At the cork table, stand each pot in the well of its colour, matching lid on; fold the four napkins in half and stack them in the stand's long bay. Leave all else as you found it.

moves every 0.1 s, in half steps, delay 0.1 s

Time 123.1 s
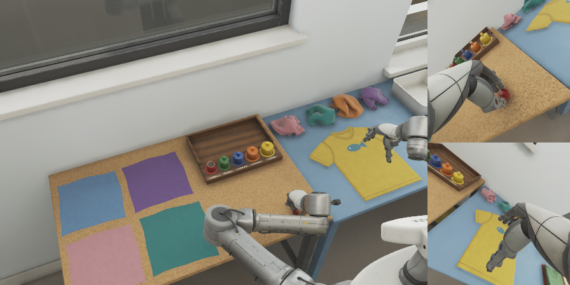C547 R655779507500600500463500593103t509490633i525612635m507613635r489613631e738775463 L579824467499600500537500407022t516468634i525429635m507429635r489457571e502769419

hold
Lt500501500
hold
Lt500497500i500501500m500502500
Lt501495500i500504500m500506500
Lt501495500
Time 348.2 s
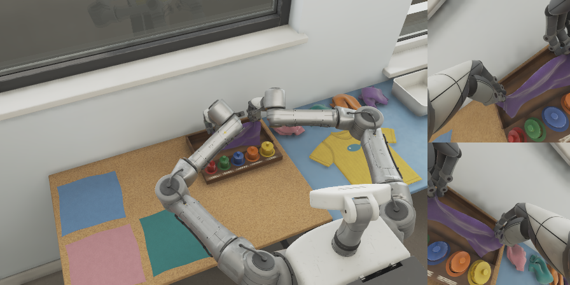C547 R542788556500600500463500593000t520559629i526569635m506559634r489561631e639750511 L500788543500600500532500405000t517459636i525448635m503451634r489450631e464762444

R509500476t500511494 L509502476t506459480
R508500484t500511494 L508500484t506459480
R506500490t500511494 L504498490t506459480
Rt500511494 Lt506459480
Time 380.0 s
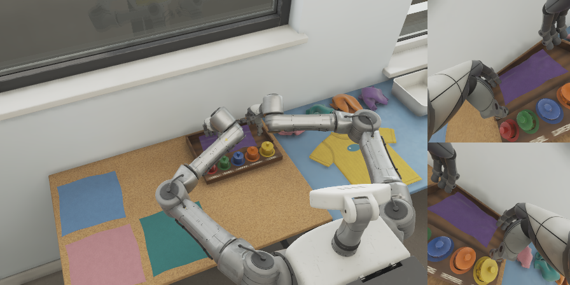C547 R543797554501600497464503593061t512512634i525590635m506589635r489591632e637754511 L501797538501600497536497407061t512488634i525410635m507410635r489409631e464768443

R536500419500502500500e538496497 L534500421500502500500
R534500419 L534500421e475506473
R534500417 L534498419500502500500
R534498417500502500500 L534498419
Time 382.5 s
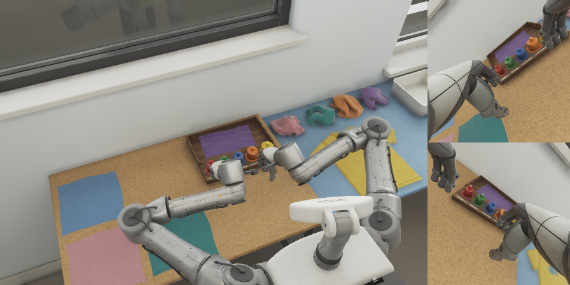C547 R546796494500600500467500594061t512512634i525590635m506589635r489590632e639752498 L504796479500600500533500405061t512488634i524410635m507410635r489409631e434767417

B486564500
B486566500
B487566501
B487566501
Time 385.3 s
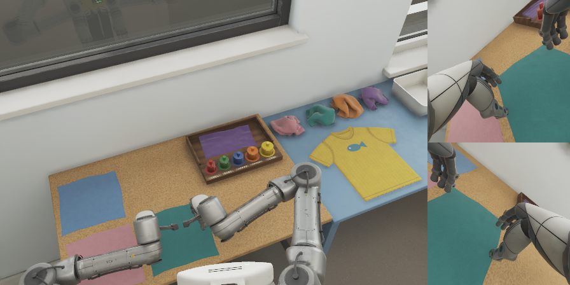C547 R483813452500600500468500595061t512512634i525590635m506589635r489590632e576765456 L441813438500600499533500405061t512488634i524410635m507410635r489409631e371779374

R504544500 L502542498
R504536498 L502536498502502500500
R502528498 L504530500
R502520498 L502520500
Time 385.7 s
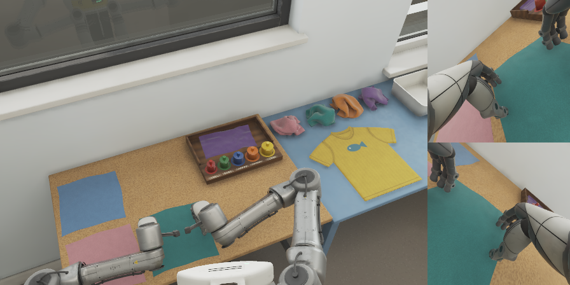C547 R484822452500600500468500595061t512512634i525590635m506589635r489590632e577771456 L442822438500600500532500405061t512488634i524410635m507410635r489409631e372785373

R502512498 L502512498
R500504498
hold
hold
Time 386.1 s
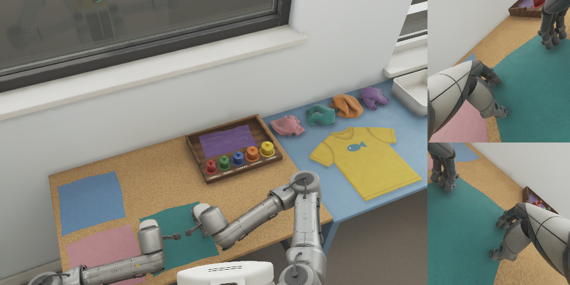C547 R484826452500600500468500595061t512512634i525590635m506589635r489590632e577773455 L442826438500600500532500405061t512488634i524410635m507410635r489409631e372788372

hold
L500500500
R502502498 L500504500
L500506498
L500506498
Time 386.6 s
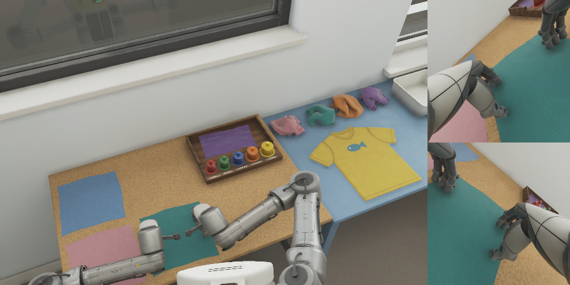C547 R484826452500600500468500595061t512512634i525590635m506589635r489590632e577773455 L442827438500600500532500405061t512488634i524410635m507410635r489409631e372788372

R500502498 L500504498
R500504498 L502506498
R500506500
R500506500
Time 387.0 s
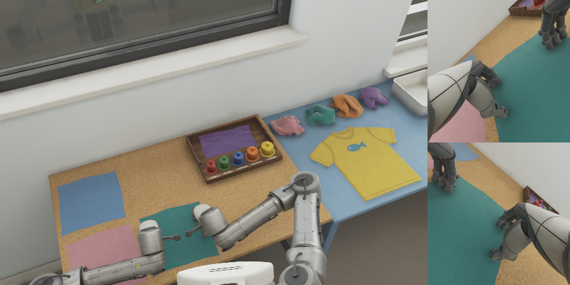C547 R484827452500600500468500595061t512512634i525590635m506589635r489590632e577774455 L442827438500600501532501405061t512488634i524411635m506410635r489409631e372789371

R500504498 Li501500500
R502504498
Rm501501500 Lm500500501
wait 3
Rt501503500i500496500m500497500r500497500 Lt501496500i500504500m500503500r500503500
Rt501505500i500495500m500495500r500495500 Lt501495500i500505500m500505500r500505500
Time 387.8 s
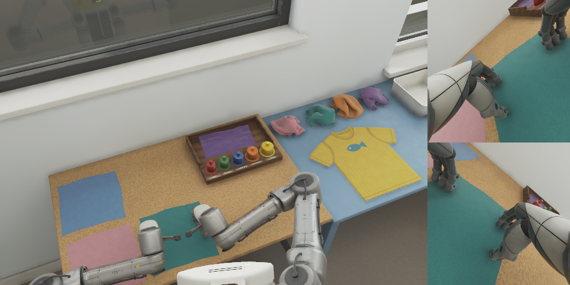C547 R484827452500600500468500595061t512512634i525590635m507589635r489590632e577774455 L442827438500600501532501405061t512488634i525411635m506410635r489410631e372789372

Rr500495500 Li500505500r500505500
Ri500495500m500495500r500495500 Li500505500r500505500
R500504498t501505500i500495500m500495500r500495500 Lt501495500i499505500m500505500r500505500
Rr500495500 Li499505500m500505500r500505500
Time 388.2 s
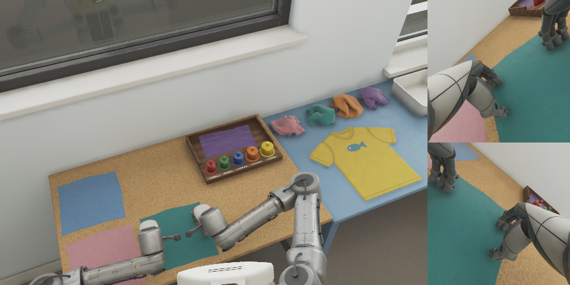C547 R484827452500600500468500595055t513514634i525588635m507584635r489583632e577774455 L442827438500600501532501405057t512487634i525415635m506413635r489416631e372789372

Rt501505500i500495500m500496500r500494500 Lt501495500i500505500m500505500r500505500
Rt501505500i500495500m500496500r500494500 Lt501495500i500505500m500505500r500505500
Ri500495500m500496500r500494500 L500506496t501495500m500505500r500505500
Rt501505500i500495500m500496500r500494500 Lt501495500i500501500m500505500r500505500
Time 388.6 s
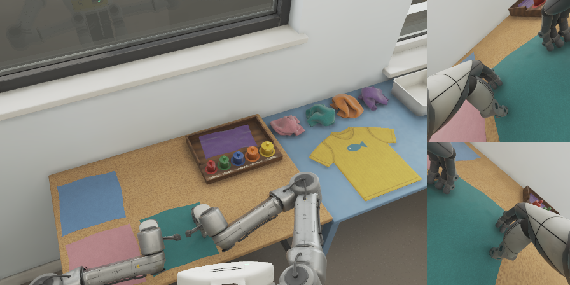C547 R484827452500600500468499595050t513516634i525586636m507579635r489576632e577774455 L442827438500600501532501405052t513485634i525416636m506418635r489423631e372789372

Rt501505500i500495500m500496500r500494500 Lt501494500m500505500r500505500
Rt501506500i500495500m500496500r500494500 Lm500505500r500505500
Ri500494500m500496500r500494500 Lt501494500i500501500m500505500r500505500
Rt501506500m500496500r500494500 Lt501493500m500505500r500505500
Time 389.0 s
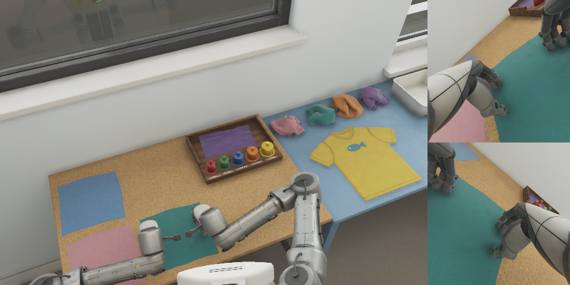C547 R484827452500600500468499595045t513518634i525584636m507574635r489568632e577774455 L442827438500600501532501405048t513484634i525415636m506423635r489429631e372789371

Rt501506500i500494499m500496500r500494500 Lm500505500r500505500
Rt501506500i500499499m500496500r500494500 Lt501493500m500501500r500505500
Rt501507500m500496501r500494500 Lt501493500r500506500
Rt501507500m500496500r500494500 Lt501492500r500506500
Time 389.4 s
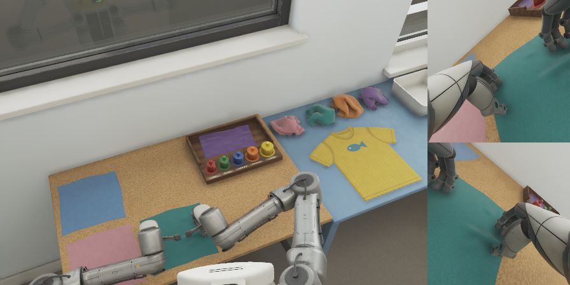C547 R484827452500600500468500595037t514521634i525581635m507569635r489561632e577774455 L442827438500600501532501405045t513482635i525416636m506425636r489435632e372789371

Rt501508500m500495500r500494499 Lt501491500r500506500
Rt501503499m500494499r500494499 Lt502490500r500506499
Rm500495500 Lt502490499r500506500
Rm500495500 Lt502489499r500506500
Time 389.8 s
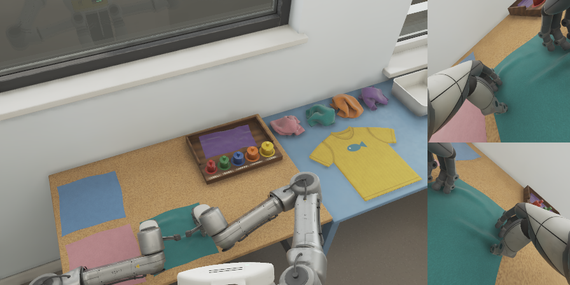C547 R484827452500600500467500595034t514522635i525583635m507562635r489553631e577774455 L442827438500600500532500405044t513480635i525415636m506425636r489443631e372788371

Rm500496500 Lt502488499r500505500
Rm500495500
Rm500495500 Lt502489499
Rm500495500 Lt502488499
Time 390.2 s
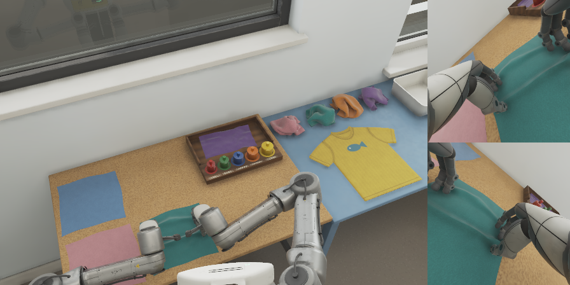C547 R484827452500600500468500595031t514522634i525582635m507558635r489552631e577774455 L442827438500600500532500405042t514478635i525416636m506425636r489448632e372788372

Rt500504500m500499500r500507501
Rt501516497i499492499m500497498r500513500 Lt502487499
Rt503529492i498485497m499493496r500511500 Lt502486499
Rt504536487i498481496m499490495r500505500
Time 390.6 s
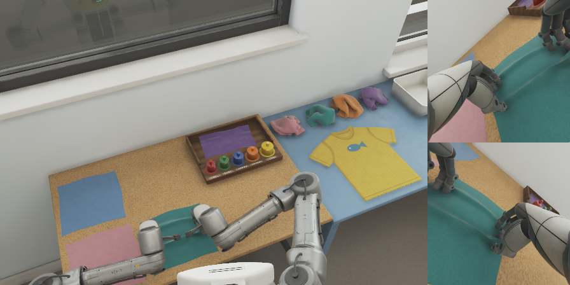C547 R484827452500600500468500595018t516531633i525578634m507554634r489561631e577774455 L442827438500600499532499405041t514477636i525416636m506425636r489448632e372788372

Rt502525490i499484496m499491496r500499500 Lt503485499
Rt501519492i500491498m499490496r500496500 Lt503484498
Rt501518493i500493499m499488496r500495500 Lt503482498
Rt501518492i499492498r500496500 Lt503482498
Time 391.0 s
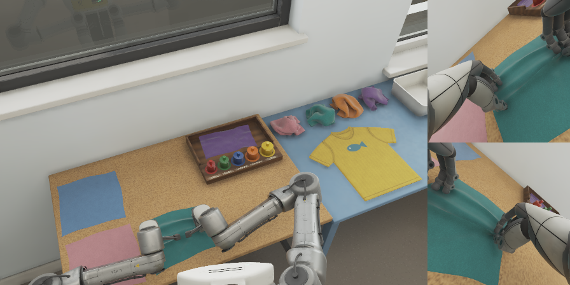C547 R484827452500600500468500595000t519548629i524565632m504552634r489561631e577775455 L442827438500600499531499405039t514477637i525416636m506425636r489448632e372788372

Rt501518491i499490497r500496500 Lt503482498
Rt501519491i499489496r501497500 Lt503481498
Rt501519491 Lt504480498
Rt501520490 Lt504479497
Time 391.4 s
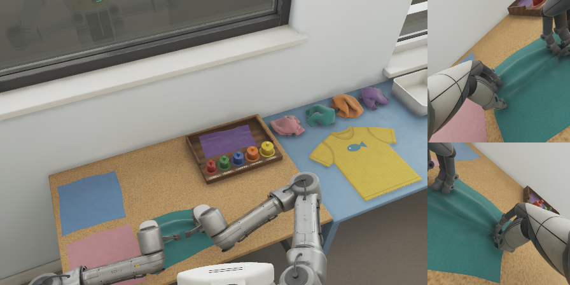C547 R484827452500600500468500595000t519548630i524565633m503549634r488558632e577775455 L442827438500600499531499405037t514474637i525416636m506425636r489448631e372788372

Rt501520490i499489496r501496499 Lt504477495i499506499m500503499r500482500
Rt501520490 Lt505464489i499514498m500508498r500480500
Rt501520490 Lt506455481i498520496m500511497
Rt501520490i499488496 Lt505463481i499516496m500509497
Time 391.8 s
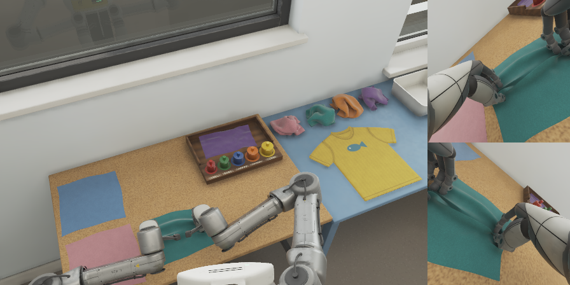C547 R484827452500600500468500595000t519548630i524565633m503549634r488557632e577775455 L442827438500600500532500405003t519448632i524425634m506431634r489431631e372788372

Rt501520490 Lt502479488i499513496m500508497r500499500
Rt501520490 Lt502480488r500501500
Rt501520490 Lt502480488
Rt502520490 Lt502480488
Rt502520490 Lt502480488
Rt502520490 Lt502480488
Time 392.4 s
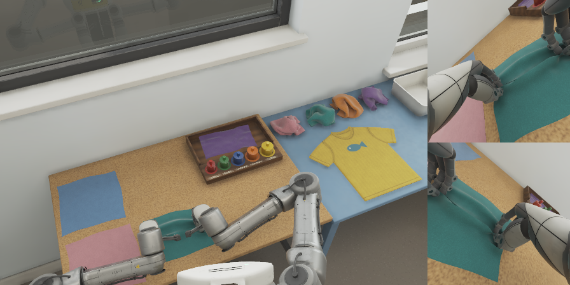C547 R484827452500600500468500595000t519549630i525565633m503549635r488557632e577775455 L442827438500600501532501405000t520442630i524426634m507431634r489430631e372789371

Rt502520490 Lt502480488
Rt502520490 Lt502480488
Rt502520490 Lt502480488
Rt502520490 Lt502480488
Rt502520490 Lt502480488
Rt502520490i498488496 Lt502480488
Rt502520490 Lt502480488
Rt502520490 Lt502480488
Rt502521490 Lt502480488
Rt502521490 Lt502480488
Rt502521489r500496499 Lt502480488
Rt502521489 Lt502480488
Rt502521489 Lt502480488
Rt502521489r501496499 Lt502480488
Rt502521489 Lt502480488
Rt502521489 Lt502480488
Rt502521489 Lt502480488
Rt502521489 Lt502480488
Rt502521489 Lt502480488
R502502500t502521489 L502502498t502480488
R502498500t502521489 L502500498t502480488
R502492500t502521489 L500494498t502480488
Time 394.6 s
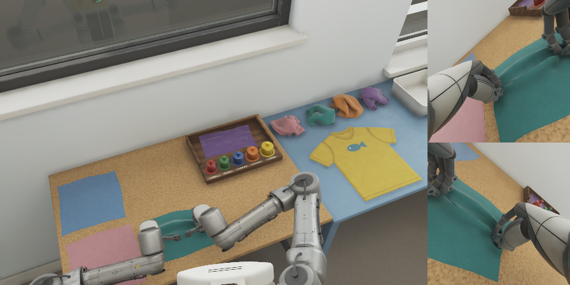C547 R484827452500600500468500595000t519549630i524565634m503549635r488556632e577775455 L442827438500600501532501405000t520442630i524426634m507431634r489430631e372789371

R502486500t502520489i498487495 L500486498t502480488
R502478498t501517491 L502478498t502480488
R502470498t500511494 L502472498t502480488
R500466498t500510495 L502466500498500498500t502480488
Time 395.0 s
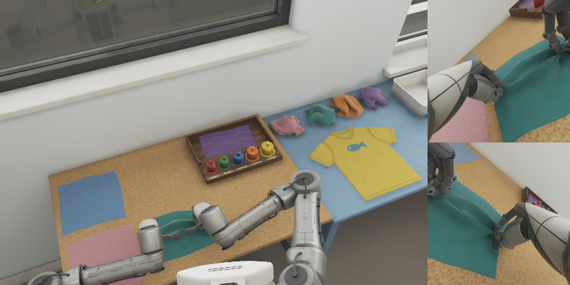C547 R484824452500600500468500595000t521558626i524564634m505542630r488553631e577773455 L442824438500600500532500405000t520442630i524426634m507431634r489430631e372787372

R500462498t499510495 L500460500t502480488
R500454500t499510495 L500456500t502480488
R500448500500502500500t499510494 L500452500t502480488
R500446502t499510494 L500448502t502480488
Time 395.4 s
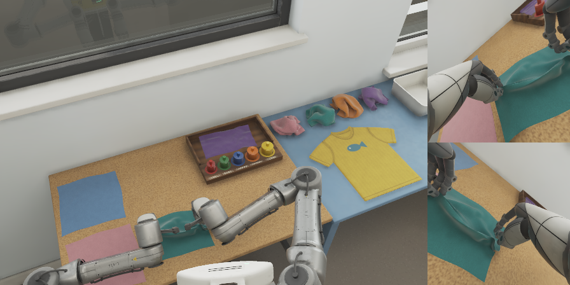C547 R484815453500600500468500595000t521559626i524565634m505541630r489553631e577768456 L442816438501600499532499405000t520442630i524426634m507431634r489430631e372783374

R498448506t496482508i501503501m501510505r500499500 L498448504t502480488
R498466504t497486508i501499501e498472502 L498466504t502480488
Rm501512504r500503500 L500488500498498500500t502480488e500488506
Rt499497503i500497501m501507502r500503500 Lt502480488
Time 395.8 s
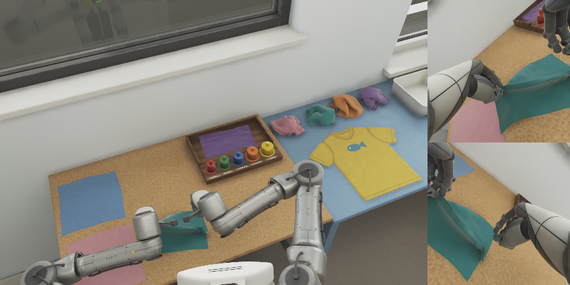C547 R484807454500600500468500595000t519549632i525566635m506548633r489552631e577761456 L442808439501600499532499405000t520442630i524426634m507431634r489430631e372777376

Ri500496500 Lt502480488
Ri500495500 Lt502480488
R500498498i500494500 L500498498t502480488
Ri500494499 Lt502480488
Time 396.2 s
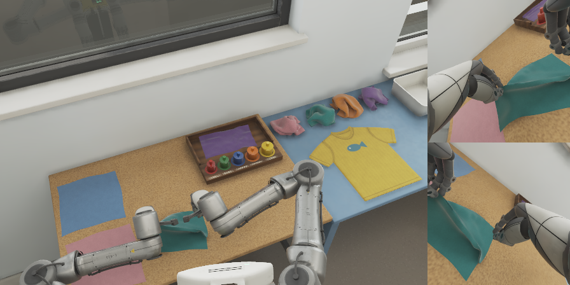C547 R484807454500600500468500595000t519551633i525563636m506551634r488555631e577760456 L442807439501600499533498405000t520442630i524426634m507431634r489430631e372776376

Ri500492499 Lt502480488
Rt500499499i499495498m500503501 Lt502480488
Rt500499499i499496498 Lt502480488
Rt500499500 Lt502480488
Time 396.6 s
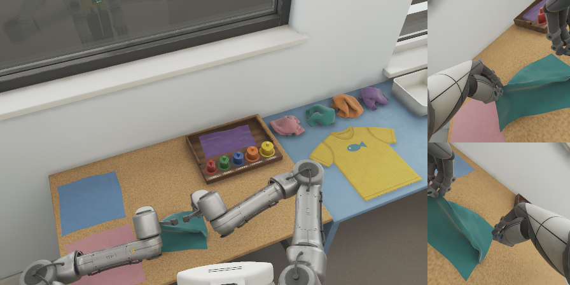C547 R483807454500600500468500595000t519550633i525560636m506551633r488555631e577760456 L442807439501600499533498405000t520442630i524426634m507431634r489430631e372776376

Rt500500499i499496499m500503502 Lt502480488
Rt500499500i499496499 Lt502480488
Rm499504502 Lt502480488
Lt502480488
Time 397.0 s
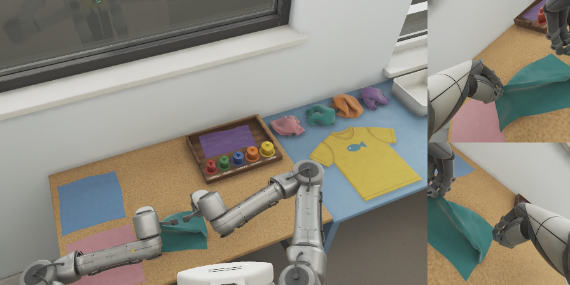C547 R483807454500600500468500595000t519550632i525560636m506551634r488555631e577760456 L442807439501600499533498405000t520442630i524426634m507431634r489430631e372776376

Lt502480488
Rt500501500m500502501 Lt502480488
Lt502480488
Rm501500500 Lt502480488
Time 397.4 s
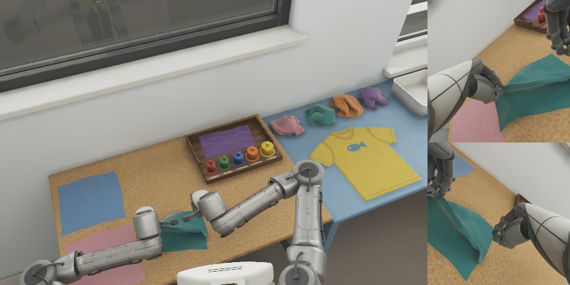C547 R483807454500600500468500595000t518548633i525559636m505554635r488555631e577760456 L442807439501600499533498405000t520442630i524426634m507431634r489430631e372776376

Lt502480488
Lt502480488
Rm500499500 Lt502480488
Lt502480488
Lt502480488
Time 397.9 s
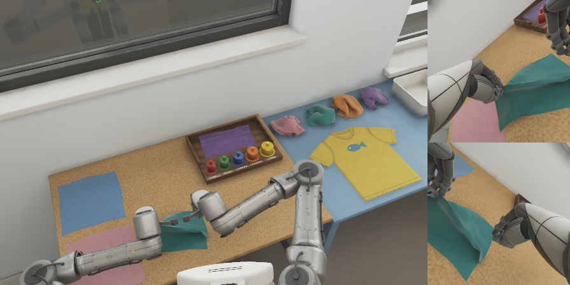C547 R483807454500600500468500595000t518548633i525559636m506554635r488555631e577760456 L442807439501600499533498405000t520442630i524426634m507431634r489430631e372776376

Rm500499499 Lt502480488
Rt500502499 Lt502480488
Lt502480488
Rt500503499 Lt502480488
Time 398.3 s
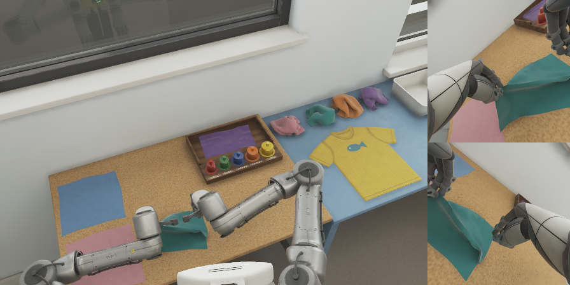C547 R483807454500600500468500595000t518548633i525559636m506554635r488555631e577760456 L442807439501600499533498405000t520442630i524426634m507431634r489430631e372776376

Lt502480488
Lt502480488
Lt502480488
Lt502480488
Lt502480488
Lt502480488
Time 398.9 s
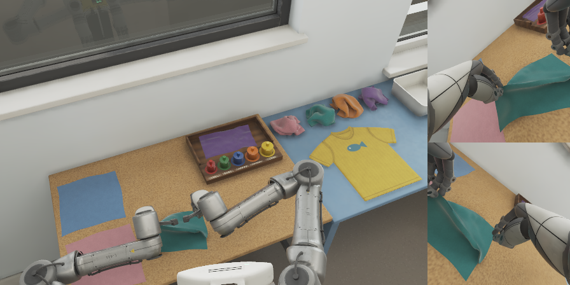C547 R483807454500600500468500595000t518548633i525559636m506554635r488555631e577760456 L442807439501600499533498405000t520442630i524426634m507431634r489430631e372776376

Lt502480488
Lt502480488
Lt502480488
Lt502480488
Lt502480488
Lt502480488
Lt502480488
Rt500498501i500501500m501504501r500505501 Lt502480488
R500500496t497484502i501512501m501514502r500514501 Lt502480488
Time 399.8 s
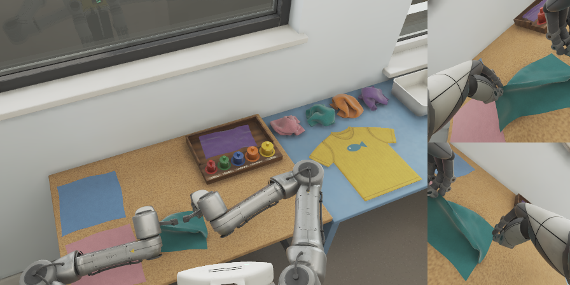C547 R483807454500600500468500595000t518548633i525559636m506554635r488555631e577760456 L442807439501600499533498405000t520442630i524426634m507431634r489430631e372776376

R500502494500502500500t496473501i501518500m500524501r500525501 Lt502480488
R500504490500504500500t496473500i500522500m500526500r500519500 Lt502480488
R500506488502504500500i499515499m500517499r500510499 Lt502480488
R500508488502504500500r500508499 Lt502480488
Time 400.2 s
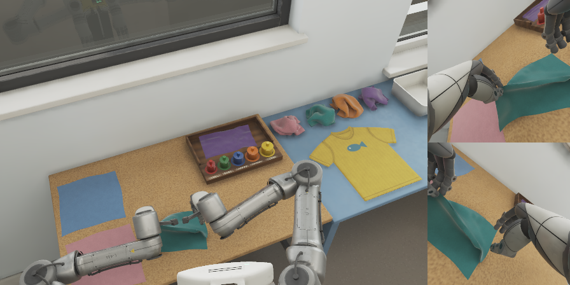C547 R483808452500600500470500595043t514521634i526580636m506581636r488579632e576761457 L442807439501600499533498405000t520442630i524426634m507431634r489430631e372776376

R498510486500506500500 Lt502480488
R498512484500506500500 Lt502480488
R500512484502506500500 Lt502480488
R500510484502506500500 Lt502480488
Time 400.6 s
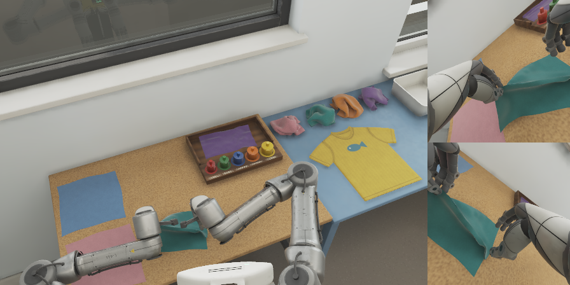C547 R483810450500600501474499597051t513517634i525585635m507585636r488585631e573763457 L442807439501600499533498405000t520442630i524426634m507431634r489430631e372776376

R498510486500506500500 Lt502480488
R498512488500506500500 Lt502480488
R500512488500506500500e484504500 Lt502480488
R500512488500506500500e488494502 Lt502480488
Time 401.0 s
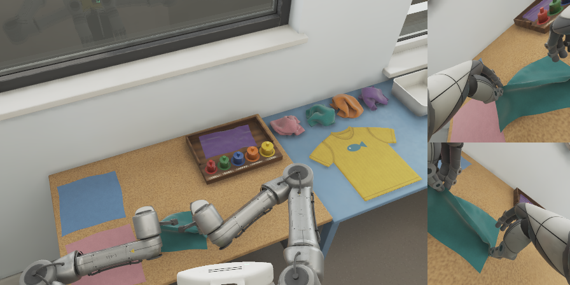C547 R482813447500600501479499598051t513517634i525585635m507585636r488585631e570766457 L442807439501600499533498405000t520442630i524426634m507431634r489430631e372776376

R500514490e492490502 Lt502480488
R500516492e492494500 Lt502480488
R500512496e498496500 Lt502480488
R500516496 Lt502480488
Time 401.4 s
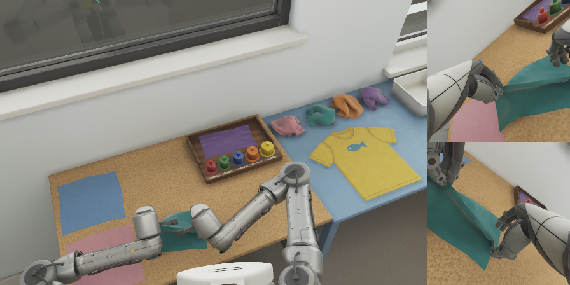C547 R482816446500600501481499598051t513517634i525585635m507585636r488585631e568764458 L442807439501600499533498405000t520442630i524426634m507431634r489430631e372776376

R500518498 L502500498t502480488
R500516498 Lt502480488
R502516496 Lt502480488
R500516498 Lt502480488
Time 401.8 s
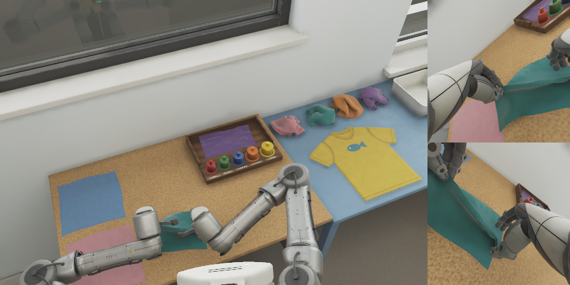C547 R482820445500600501481499598051t513517634i525585635m507585636r488585631e567766458 L442807439501600499533498405000t520442630i524426634m507431634r489430631e372776376

R500516498 Lt502480488
R500516498 Lt502480488
R500512498 Lt502480488
R502510498 Lt502480488
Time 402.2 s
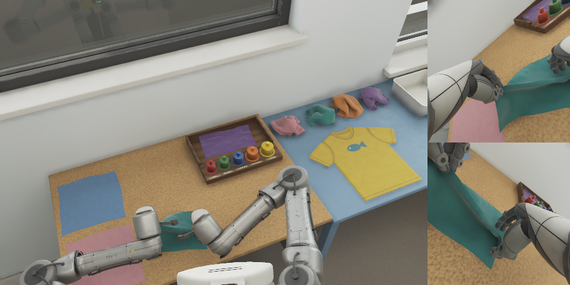C547 R482824445500600501481499598051t513517634i525585635m507585636r488585631e567769458 L442807439501600499533498405000t520442630i524426634m507431634r489430631e372776376

R502506498 Lt502480488
R502504498 Lt502480488
Lt502480488
R500500498 Lt502480488
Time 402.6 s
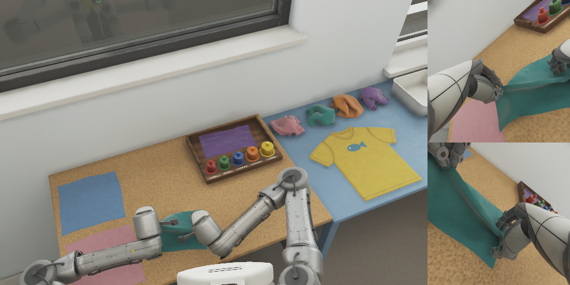C547 R482825445500600501481499598051t513517634i525585635m507585636r488585631e567771457 L442807439501600499533498405000t520442630i524426634m507431634r489430631e372776376

Lt502480488
Lt502480488
Lt502480488
Lt502480488
Lt502480488
Lt502480488
Lt502480488
Lt502480488
Lt502480488
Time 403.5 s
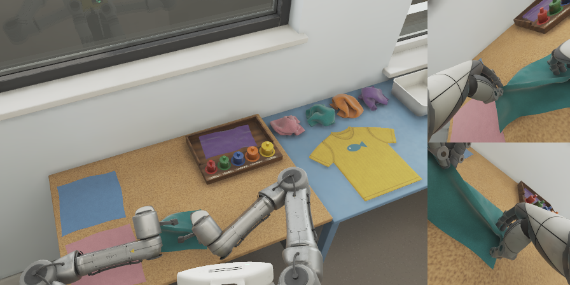C547 R482826445500600501481499598051t513517634i525585635m507585636r488585631e567771457 L442807439501600499533498405000t520442630i524426634m507431634r489430631e372776376

Lt502480488
Lt502480488
Lt502480488
Lt502480488
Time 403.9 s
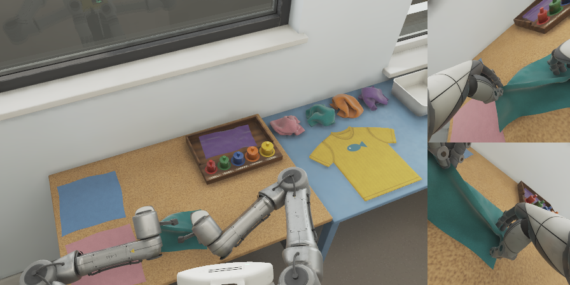C547 R482826445500600501481499598051t513517634i525585635m507585636r488585631e567771457 L442807439501600499533498405000t520442630i524426634m507431634r489430631e372776376

Lt502480488
Lt502480488
Lt502480488
Lt502480488
Lt502480488
